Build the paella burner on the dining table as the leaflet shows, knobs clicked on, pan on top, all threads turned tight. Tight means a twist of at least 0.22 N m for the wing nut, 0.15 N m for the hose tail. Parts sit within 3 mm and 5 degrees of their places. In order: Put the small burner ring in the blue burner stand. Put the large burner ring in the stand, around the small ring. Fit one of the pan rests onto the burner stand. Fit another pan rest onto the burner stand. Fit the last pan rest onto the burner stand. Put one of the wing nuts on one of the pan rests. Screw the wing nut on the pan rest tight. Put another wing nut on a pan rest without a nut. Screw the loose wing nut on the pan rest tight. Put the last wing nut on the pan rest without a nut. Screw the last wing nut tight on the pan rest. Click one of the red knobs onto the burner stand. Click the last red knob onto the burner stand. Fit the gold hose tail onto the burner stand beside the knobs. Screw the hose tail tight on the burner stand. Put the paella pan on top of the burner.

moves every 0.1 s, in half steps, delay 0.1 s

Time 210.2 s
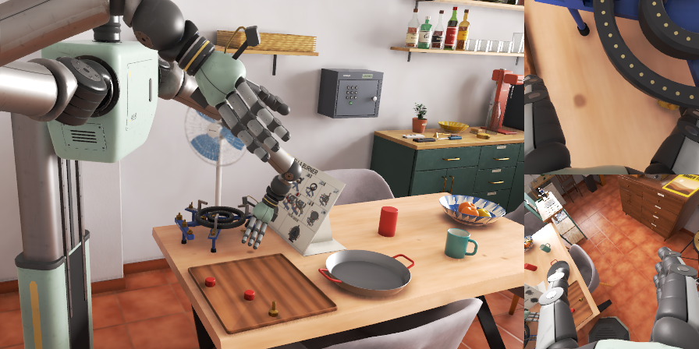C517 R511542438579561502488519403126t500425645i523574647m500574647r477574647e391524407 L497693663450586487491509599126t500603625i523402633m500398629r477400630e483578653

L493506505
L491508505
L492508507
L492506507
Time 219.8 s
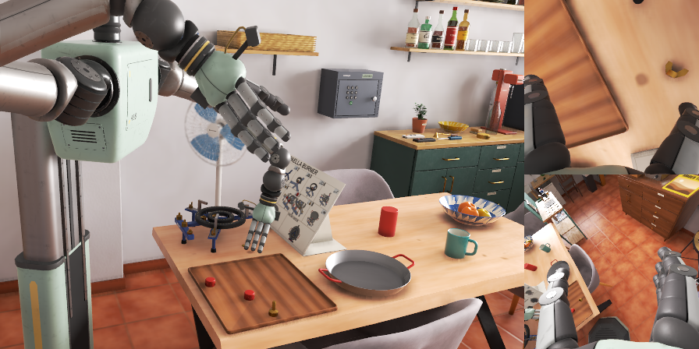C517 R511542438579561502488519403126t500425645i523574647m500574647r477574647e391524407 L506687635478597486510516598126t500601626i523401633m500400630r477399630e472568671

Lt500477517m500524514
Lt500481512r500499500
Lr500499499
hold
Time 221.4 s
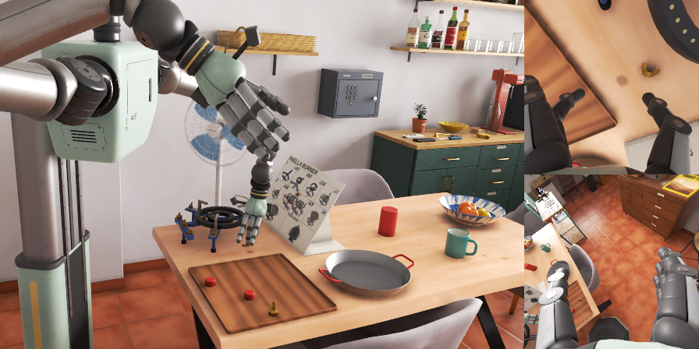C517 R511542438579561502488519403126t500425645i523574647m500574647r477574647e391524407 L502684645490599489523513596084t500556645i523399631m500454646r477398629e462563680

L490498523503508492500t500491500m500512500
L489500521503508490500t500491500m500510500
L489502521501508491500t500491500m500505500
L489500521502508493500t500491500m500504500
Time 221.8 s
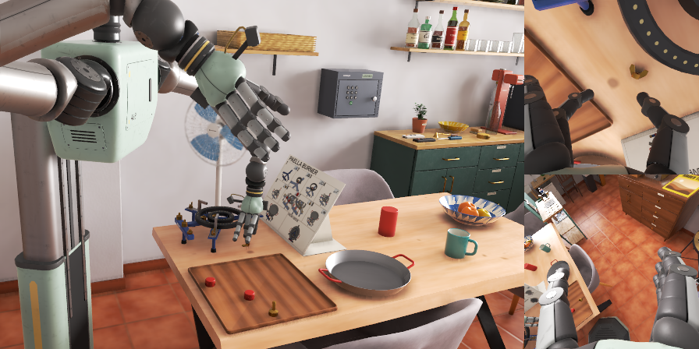C517 R511542438579561502488519403126t500425645i523574647m500574647r477574647e391524407 L500685650496600491529510595062t500547645i523399631m500467647r477398629e458561683

L489500521503506492500t500491500
L490500523503506490500t500490500
L489500521501508491500t500497499m500507499
L490502519502508493500t500485497i500501501m500525493r500503502
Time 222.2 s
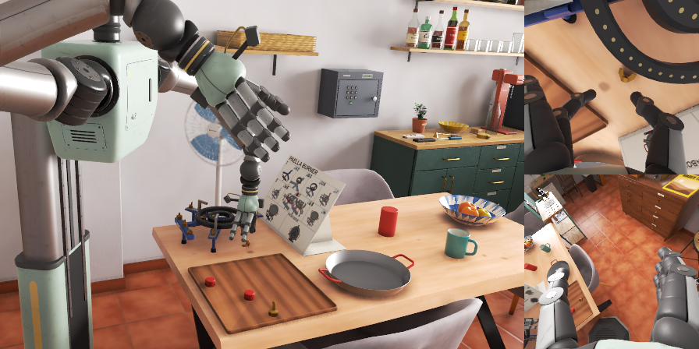C517 R511542438579561502488519403126t500425645i523574647m500574647r477574647e391524407 L498685655502600493535506593048t500536645i523399631m500470646r477398629e452559687

L491504516502506493500t500498499i500499498m500499500r500499500
L493506515502504493500t500498500i500498498
L491506516502506493500
L490506514502506495500i500496496
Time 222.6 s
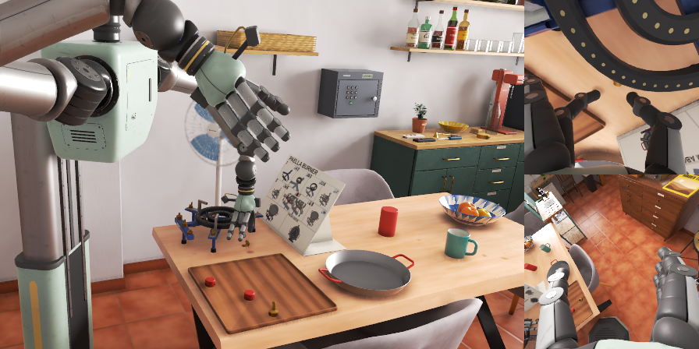C517 R511542438579561502488519403126t500425645i523574647m500574647r477574647e392524407 L497686658506600494539503592041t500532644i523400632m500473646r477397629e449558688

L492504514502504495500
L495502508502502495500
L497500503501502497500i500498498
hold
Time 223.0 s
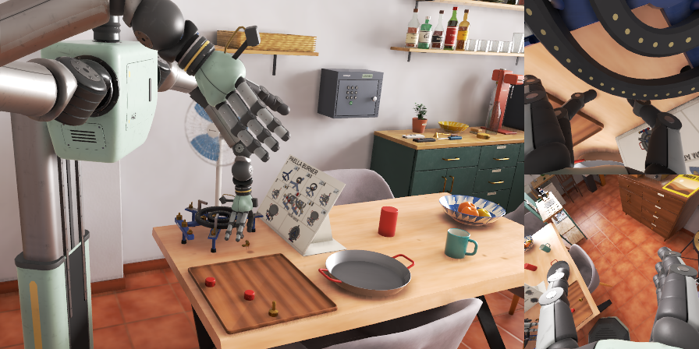C517 R511542438579561502488519403126t500425645i523574647m500574647r477574647e392524407 L495687661509599495542500591044t500532645i523400631m500470646r477397629e447557689

L499498498
hold
hold
L499498498
hold
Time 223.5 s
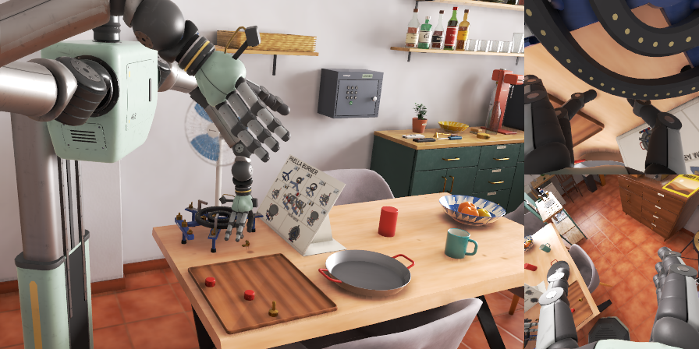C517 R511542438579561502488519403126t500425645i523574647m500574647r477574647e392524407 L495687660509599495542500591045t500532645i523401632m500470646r477397629e447557689

L499500498
hold
hold
hold
L506504498505500513500e539510483
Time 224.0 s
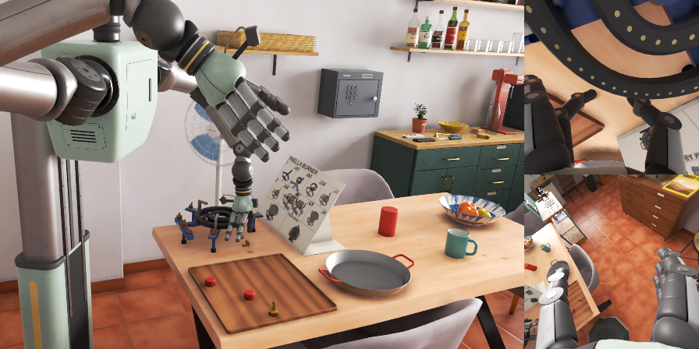C517 R511542438579561502488519403126t500425645i523574647m500574647r477574647e392524407 L496687660509599495542500591045t500532645i523401632m500470646r477397629e447558688

L512508493513500527500
L518508491517500532500
L514508492517500532500
L509502495510500520500
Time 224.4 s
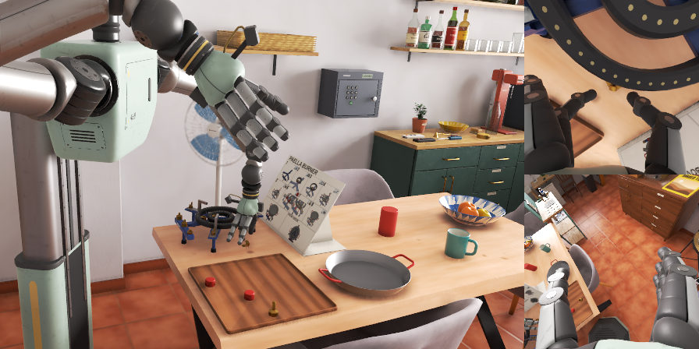C517 R511542438579561502488519403126t500425645i523574647m500574647r477574647e392524406 L498689659493600503542501591045t500532645i523401632m500470646r477397629e459562682

hold
hold
hold
L498500501
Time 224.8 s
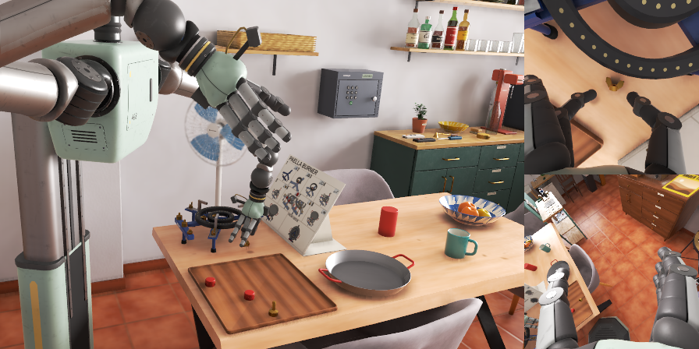C517 R511542438579561502488519403126t500425645i523574647m500574647r477574647e391524407 L499689659484599507542500591045t500532645i523401632m500470646r477397629e465564678

hold
hold
L500500500
hold
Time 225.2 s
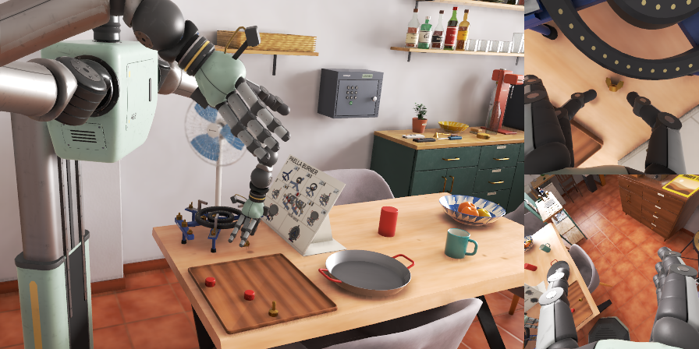C517 R511542438579561502488519403126t500425645i523574647m500574647r477574647e392524407 L499689659484599507542500591045t500532645i523401632m500470646r477397629e465564678

L498500501
hold
hold
L496502501503502503500t500497500m500503500
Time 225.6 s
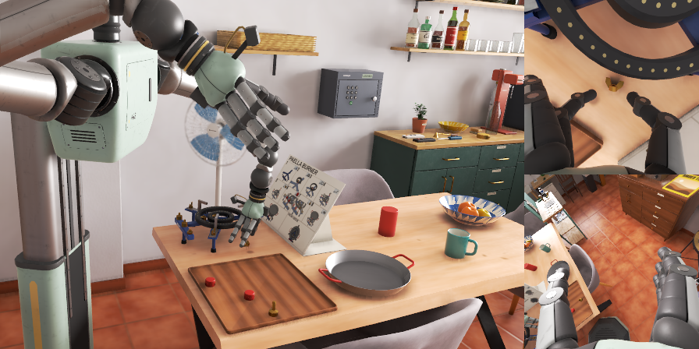C517 R511542438579561502488519403126t500425645i523574647m500574647r477574647e391524407 L499690659484599507542500591045t500532645i523401632m500470646r477397629e465564678

L493504505504504505500t500494500m500507500
L494504507504506505500t500491500m500510500
L492504507503506507500t500489500m500511500
L493506505503506507500t500489500m500506500
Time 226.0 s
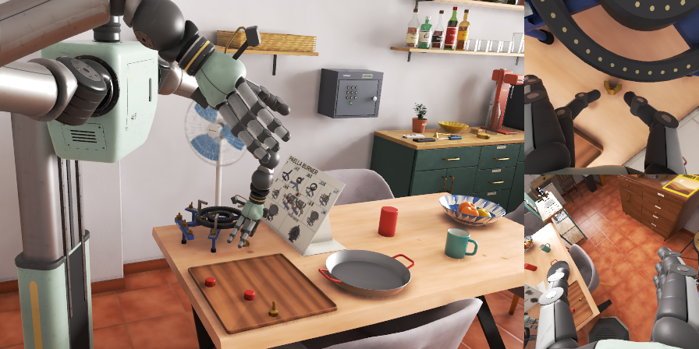C517 R511542438579561502488519403126t500425645i523574647m500574647r477574647e391524407 L498691660481598510545500589031t500526645i523401632m500477646r477397629e467565676

L493506505504506505500t500491498i500498498m500514496r500502502
L493504505504506505500t500500501i500497497m500501500r500501500
L494504507503506507500t500499501m500501501
Lt500495498m500506498
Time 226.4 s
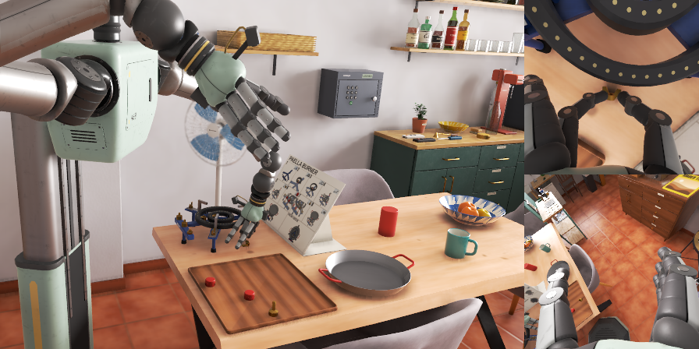C517 R511542438579561502488519403126t500425645i523574647m500574647r477574647e391524407 L497692661477596513549500587015t500519644i523402633m500486645r477399630e469567674

Lt500480491i500499499m500527486r500501501
L498504501t500499500i500496496m500500501r500496497
L497508499t500493498i500497498m500507498r500498498
L497508499t500506503i500496496m500488505r500496496
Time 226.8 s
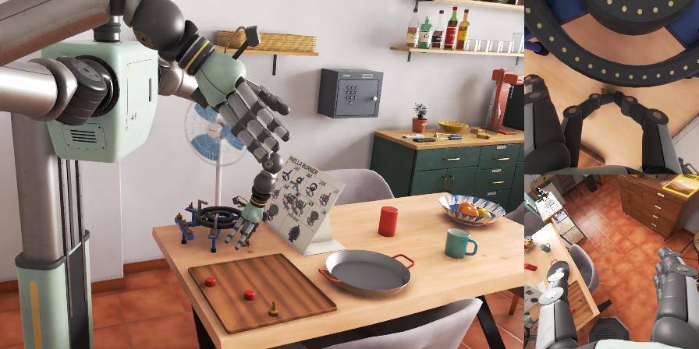C517 R511542438579561502488519403126t500425645i523574647m500574647r477574647e391524407 L497693661476596514550500586000t500512642i523402633m500494643r477401632e471568672

L498506501r500496496
L498506501i500497497r500497498
L498506501
L498504501r500496497
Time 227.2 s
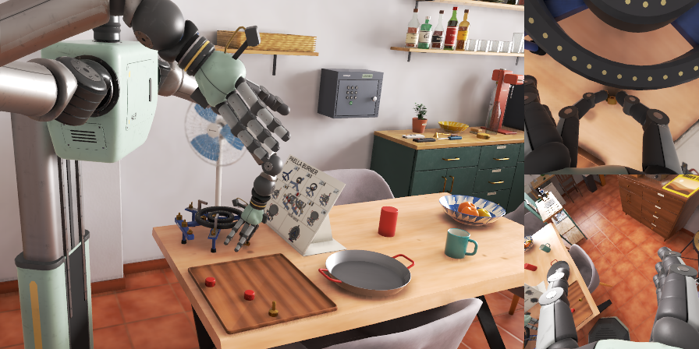C517 R511542438579561502488519403126t500425645i523574647m500574647r477574647e391524407 L496695661475596514550500586012t500516644i523399630m500486646r477400632e471569672

L500504500
hold
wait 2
Lm500499501
L499498498t500504501m500497501
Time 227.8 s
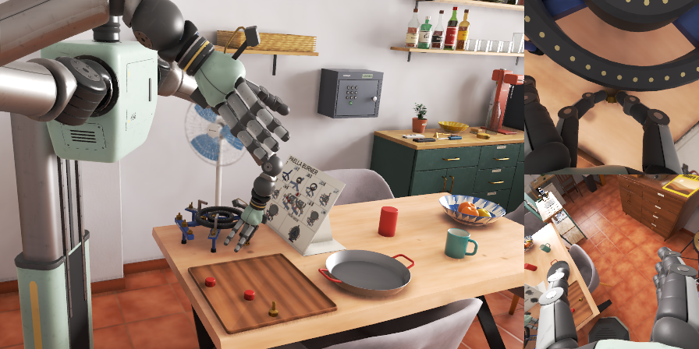C517 R511542437579561502488519403126t500425645i523574647m500574647r477574647e391524407 L496695662476596514550500587013t500516644i523398629m500485646r477399630e471569672

Lt500509501m500492501
L498498501t500514501m500488501
Lt500512500m500488500
Lt500509500m500491500
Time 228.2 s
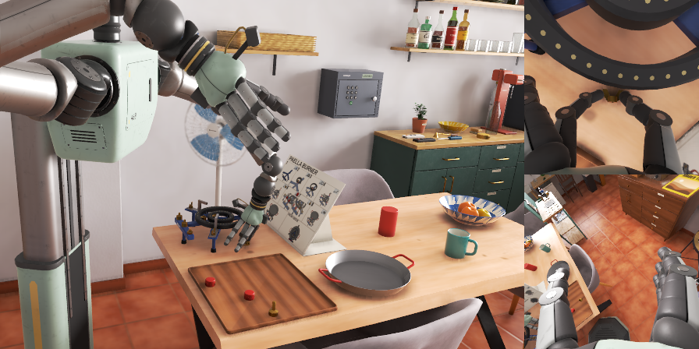C517 R511542438579561502488519403126t500425645i523574647m500574647r477574647e391524407 L497695661476596514550500586026t500523645i523398629m500479647r477399630e471569672

Lm500495499
hold
hold
hold
hold
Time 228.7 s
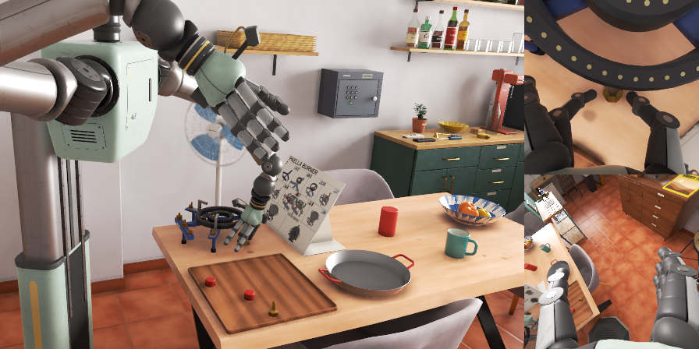C517 R511542438579561502488519403126t500425645i523574647m500574647r477574647e391524407 L496695661476596514550500586043t500531645i523398629m500470646r477399630e471569672

hold
L498498501
L498496501
hold
L498498501
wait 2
L496502501492500486500
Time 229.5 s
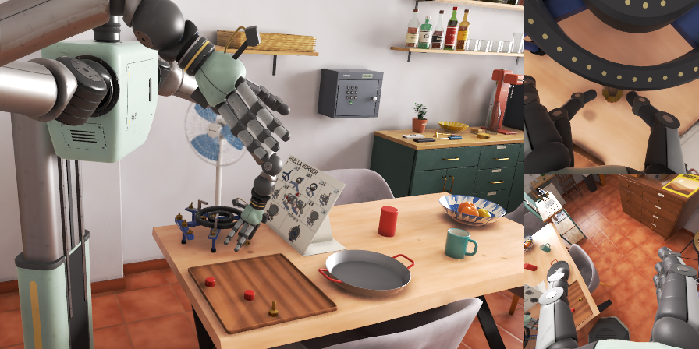C517 R511542438579561502488519403126t500425645i523574647m500574647r477574647e391524407 L496695661476596514550500586044t500531645i523398629m500470646r477399630e471569672

L495504504485502472500
L492506507481502467500
L495506504482502469500
L497504503490502480500
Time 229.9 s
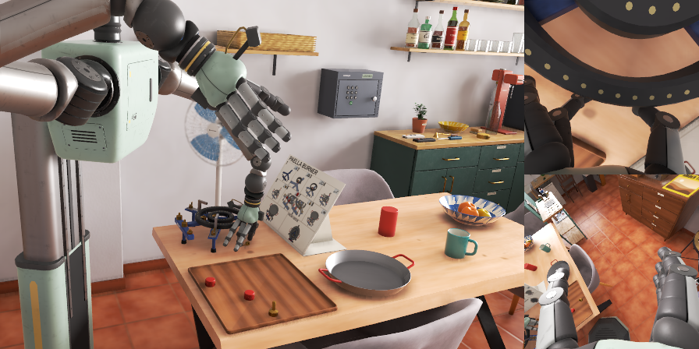C517 R511541438579561502488519403126t500425645i523574647m500574647r477574647e391524407 L496696662494600503551500586044t500531645i523398629m500470646r477399630e458565682

hold
L501500497499500498500
hold
hold
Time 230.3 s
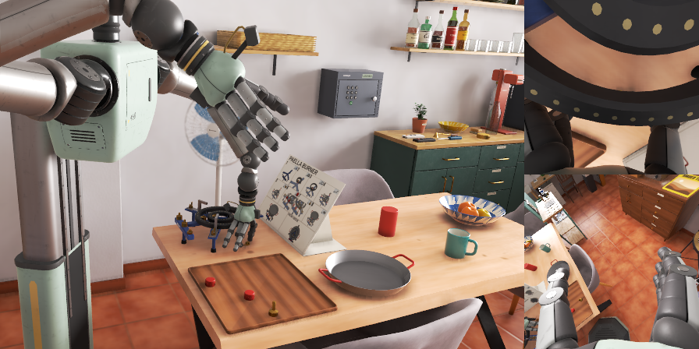C517 R511542438579561502488519403126t500425645i523574647m500574647r477574647e392524406 L496697662500600501552499586044t500531645i523398629m500470646r477399630e456564683

L496500501
L496504501
L497506499
L499506498
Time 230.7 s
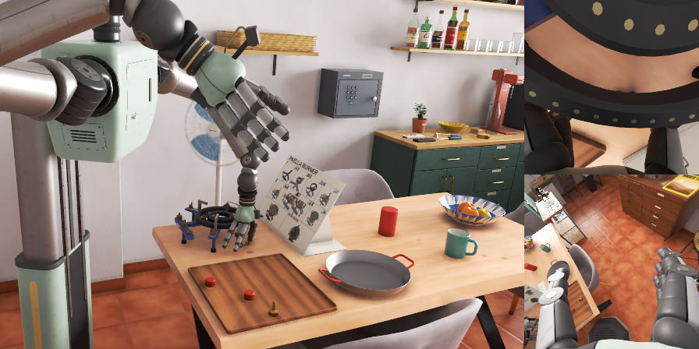C517 R511541438579561502488519403126t500425645i523574647m500574647r477574647e391524407 L496697662500600501552499586044t500532645i523398629m500470646r477399630e456565683

L500498500
Lt500501500m500499501
hold
hold
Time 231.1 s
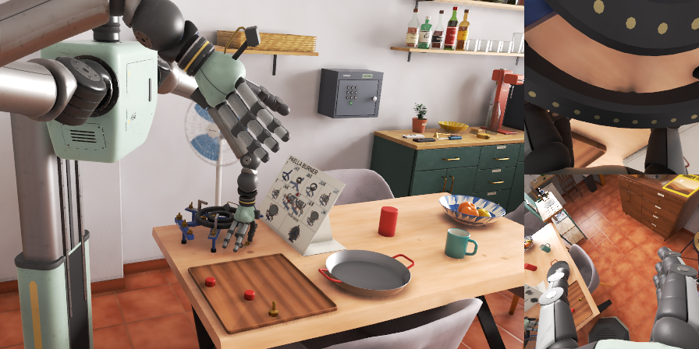C517 R511542438579561502488519403126t500425645i523574647m500574647r477574647e392524407 L496697662500600501552499586044t500532645i523398629m500470646r477399630e456564683

hold
hold
Lt500496500m500503500
Lt500494500m500505500
Lm500505500
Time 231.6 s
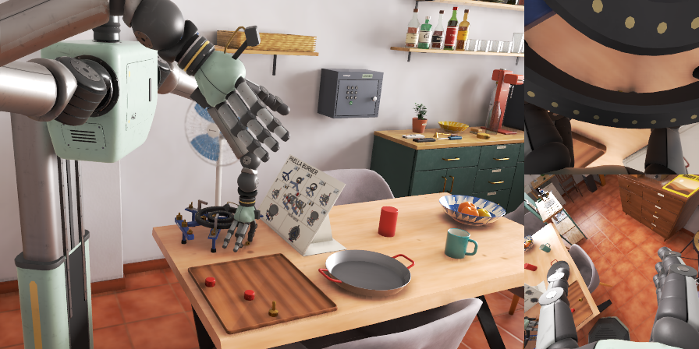C517 R511542438579561502488519403126t500425645i523574647m500574647r477574647e392524407 L496697662500600501552499586043t500531645i523398629m500470647r477399630e456564683

Lt500494500m500505500
Lt500494500m500505500
Lt500494500m500505500
Lt500494500m500505500
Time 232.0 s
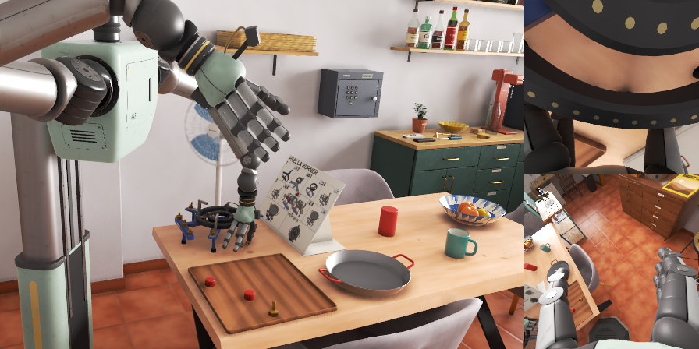C517 R511542438579561502488519403126t500425645i523574647m500574647r477574647e392524407 L496697662500600501552499586031t500524645i523398629m500476647r477399630e456564683

Lt500497499m500504499r500499499
Lt500495498i500503503m500509497r500501501
Li500504504r500502502
Lt500493498i500506505m500510497r500503502
Li500506504m500509498r500504503
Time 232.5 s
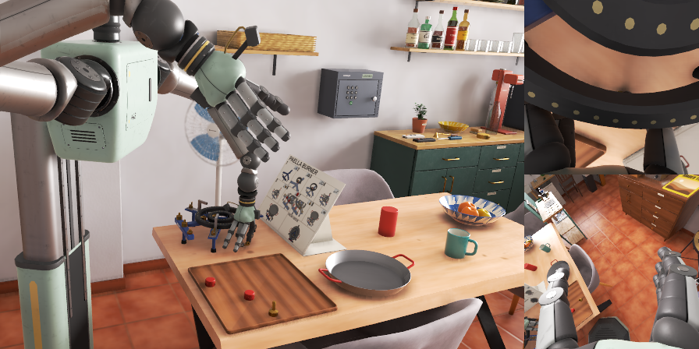C517 R511542438579561502488519403126t500425645i523574647m500574647r477574647e392524407 L496697662500600501552499586027t500522645i523401633m500478646r477401632e456564683

Li500505504r500505504
Li500507505r500506505
Li500507504r500507505
Li500504502r500502502
Li500502501r500499499
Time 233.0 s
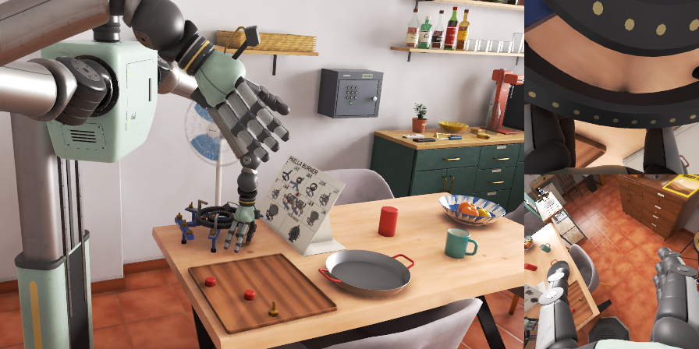C517 R511542438579561502488519403126t500425645i523574647m500574647r477574647e392524407 L496697662500600501552499586026t500522645i523410639m500478646r477407638e456564683

Li500499500r500499499
Li500499499r500499499
Li500498499
Lr500501500
Li500498499r500501500
L500498500
L500496500
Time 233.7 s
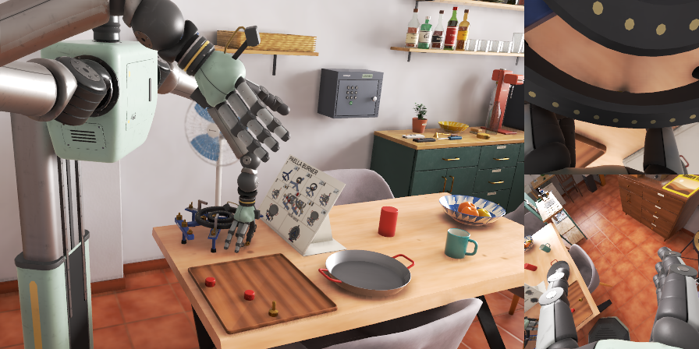C517 R511542438579561502488519403126t500425645i523574647m500574647r477574647e392524407 L496697662500600501552499586026t500522645i523409638m500478646r477409638e456564683

L498490501
L498486501t500496499m500507498
L497480499t500496499m500506498
L496474501t500495499i500501501m500507498r500501501
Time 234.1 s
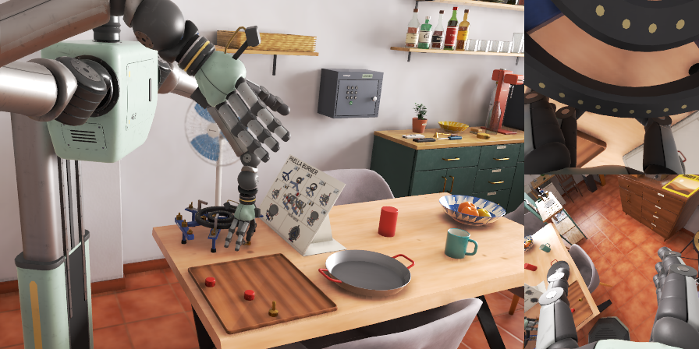C517 R511542438579561502488519403126t500425645i523574647m500574647r477574647e392524407 L496695662500600501552499586016t500518644i523408638m500484645r477409637e456563684

L498468501t500494498i500503502m500508497r500503502
L497468499t500493498m500509497r500504503
Lt500492497m500511496r500505503
L498494501t500493498i500504502m500510497r500506503
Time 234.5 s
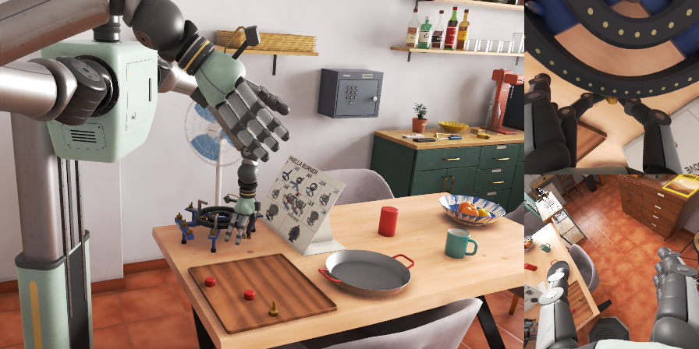C517 R511542438579561502488519403126t500425645i523574647m500574647r477574647e391524407 L496689662500600501551499586016t500518644i523411639m500484645r477411639e453560686

Lt500496499i500505503m500505499r500507504
Li500505503
L502498495500502500500i500505502
L509494479501506497500r500502501
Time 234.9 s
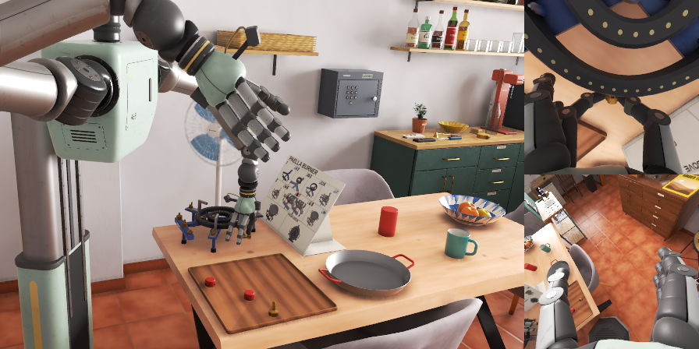C517 R511542438579561502488519403126t500425645i523574647m500574647r477574647e392524407 L496688662500600501552499586016t500517644i523416642m500484646r477418643e453560686

L518492463504512494500
L526490450505516492500i500501501
L531488446507520491500
L527486447507522491500
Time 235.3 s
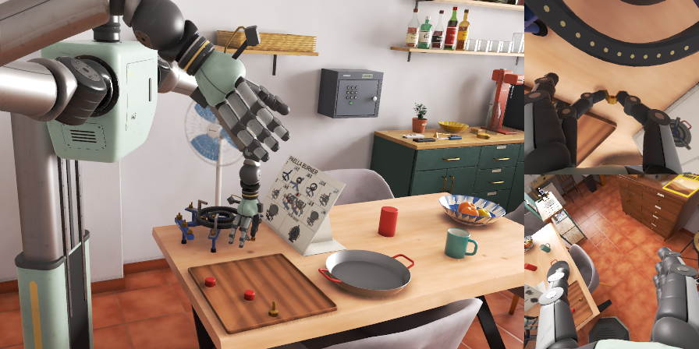C517 R511542438579561502488519403126t500425645i523574647m500574647r477574647e392524407 L501687653505600503560494580016t500517644i523419643m500484646r477420644e456561684

L522488455509524490500
L514492469513528489500
L508494476515532488500
L504494481515532488500
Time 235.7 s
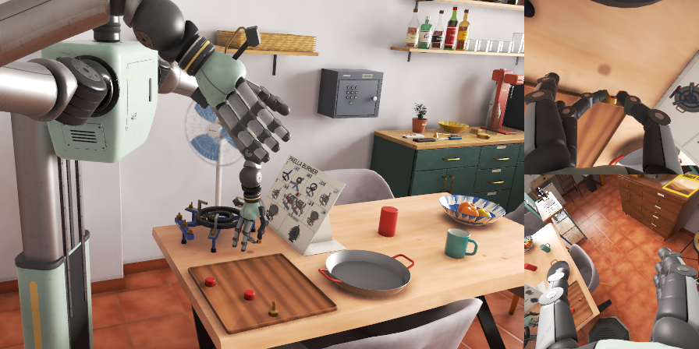C517 R511542438579561502488519403126t500425645i523574647m500574647r477574647e391524407 L506685645514599510574483566016t500517644i523419644m500484646r477420644e460563682

L506494481517532487500e515502490
L505496479517532489500
L507494480518532491500
L506496481520532490500
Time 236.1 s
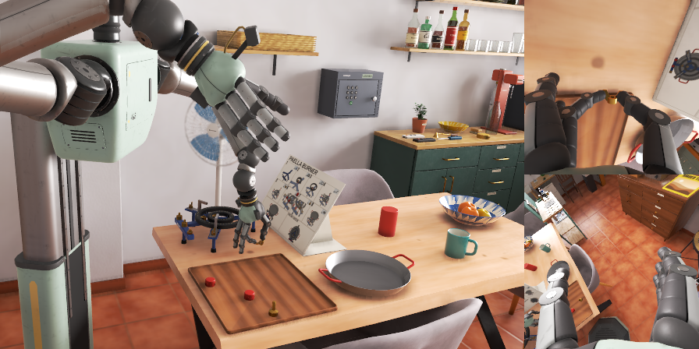C517 R511542438579561502488519403126t500425645i523574647m500574647r477574647e391524407 L508684640525595517585470543016t500517644i523419644m500484646r477420644e463563680

L505496479522530490500
L503498480522530491500
L505498479522530491500
L506498481523530493500
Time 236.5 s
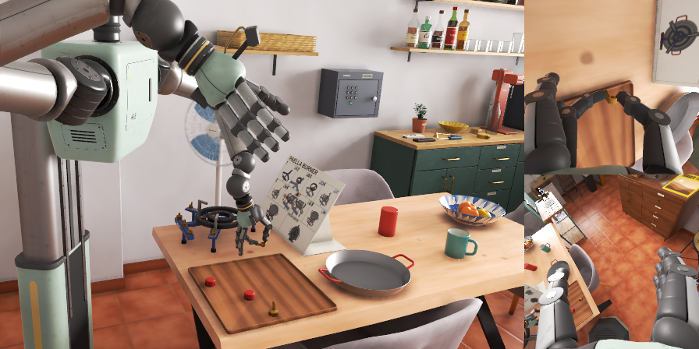C517 R511542438579561502488519403126t500425645i523574647m500574647r477574647e391524407 L509683636536590525590459516016t500517644i523419644m500483646r477420644e466566677

L506498481523528493500
L507498480523528493500
L506498481526528494500
L506498481526526496500
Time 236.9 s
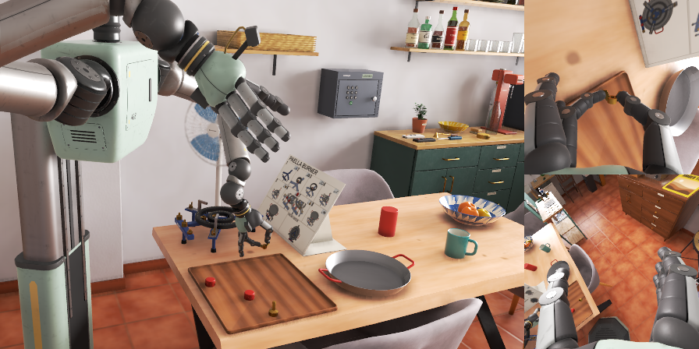C517 R511542438579561502488519403126t500425645i523574647m500574647r477574647e392524407 L511683631548582532588455485016t500517644i523419644m500483646r477420644e473570670

L506500481526526496500
L506500481528526496500
L507498480528524496500
L506500481529522497500
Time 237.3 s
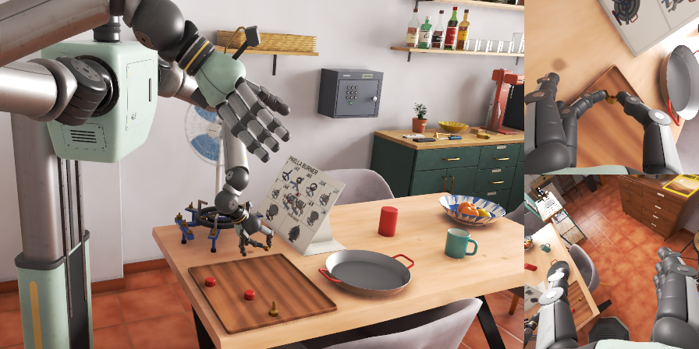C517 R511542437579561502488519403126t500425645i523574647m500574647r477574647e391524407 L513683627557573538581458459016t500517644i523419644m500483646r477420644e478574662

L506502481531522497500
L506502481531522497500t500495498i500501500m500507497r500501500
L504500481532522499500t500497499m500506498
L504500481532520499500
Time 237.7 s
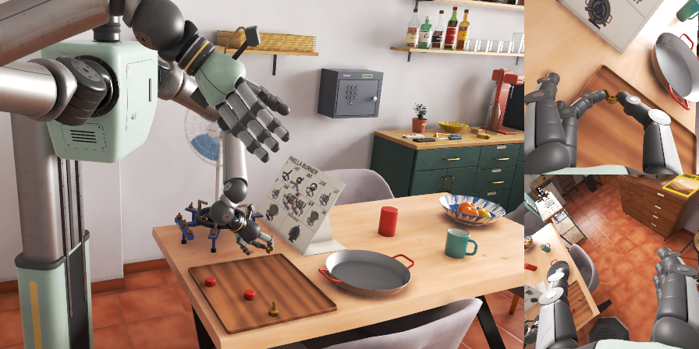C517 R511542437579561502488519403126t500425645i523574647m500574647r477574647e391524407 L515683623564564542573468439016t500517644i523420644m500484646r477420644e480581656

L506502481532518501500t500495498m500507497
L506502483532518501500t500496498
L506504483532518501500t500495498i500501500m500508497r500501501
L506504481534518500500i500502501
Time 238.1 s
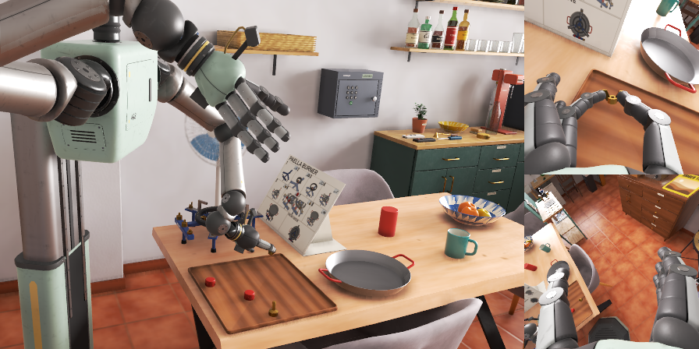C517 R511542437579561502488519403126t500425645i523574647m500574647r477574647e391524407 L517683619570553547562485423016t500518644i523421644m500484645r477421644e478590649

L506504481534516500500t500496498i500501500m500506498
L506504483534514500500t500494498m500508497
L505506485535512502500t500493497m500510496
L505510485537512501500t500492497m500512495
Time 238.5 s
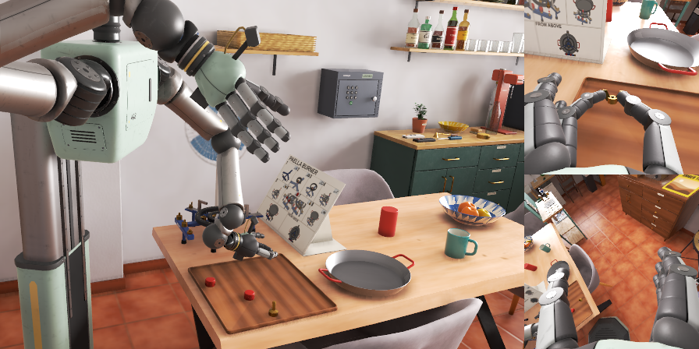C517 R511542437579561502488519403126t500425645i523574647m500574647r477574647e391524407 L519684615576540551553507415016t500518644i523422645m500484645r477422645e477597641

L502510489530510501500t500490496i500500501m500514494
L500504494515506501500t500491497m500513495r500501500
Lt500495498i500501501m500507497
Lt500496499i500501500m500505499
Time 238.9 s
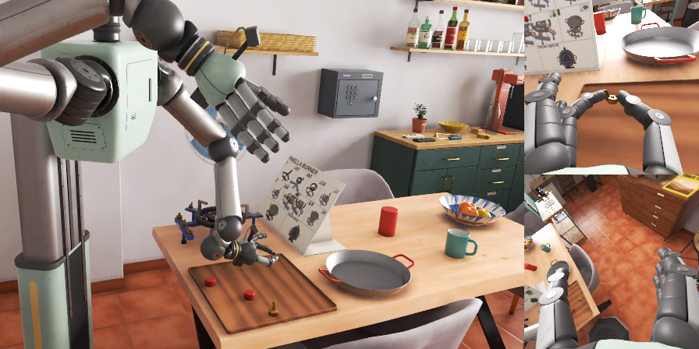C517 R511542437579561502488519403126t500425645i523574647m500574647r477574647e391524407 L520685612579532552547523415016t500518644i523422645m500484645r477422645e475602633

Li500499499r500498499
hold
Li500498499m500505498r500498499
L499506503497500499500
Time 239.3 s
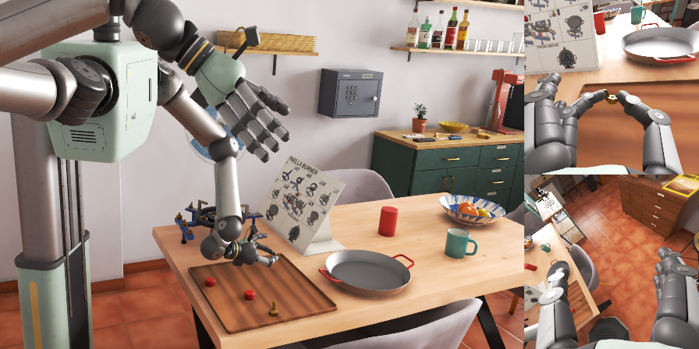C517 R511542437579561502488519403126t500425645i523574647m500574647r477574647e391524407 L520685612579532552547522415016t500517644i523421644m500484646r477421644e475602633

L501516504495500498500
L501522504495500498500
L502522506495500498500
L501516504495500498500
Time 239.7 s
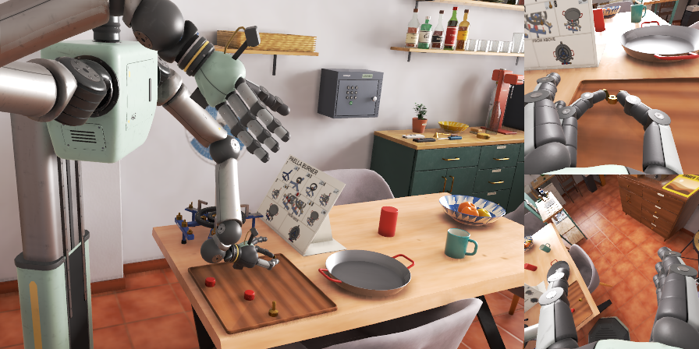C517 R511542437579561502488519403126t500425645i523574647m500574647r477574647e391524407 L520689613580532551548519414016t500517645i523421644m500484646r477421644e477602631

L501510504
L501506502497500499500
hold
hold
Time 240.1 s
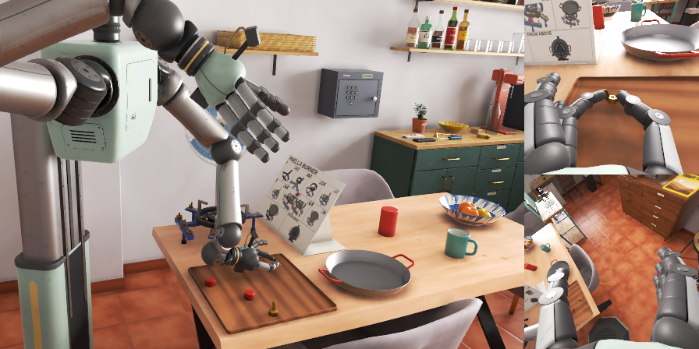C517 R511542437579561502488519403126t500425645i523574647m500574647r477574647e391524407 L521691613580532550548516414016t500517645i523421644m500484646r477421644e478602628

hold
hold
L497498503
L497500503
L497500503
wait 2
